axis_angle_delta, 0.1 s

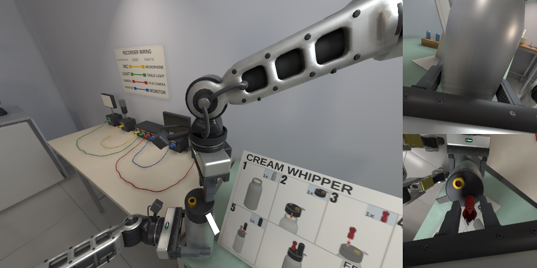R 342 -48 243, 0 0 -100, 99 15 0, 33. L 331 -48 80, -15 -99 1, -99 15 0, 78. Base. Camera 130 -11 499, 88 -11 -47, -12 -99 0

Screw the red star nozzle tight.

right position: 0.0 -0.1 0.0; rotation: 0.00 0.00 1.00 23.5
left position: 0.0 0.0 0.0; rotation: 0.81 0.57 0.16 0.2; gripper: 6.8
base: 0.0 0.0 0.0
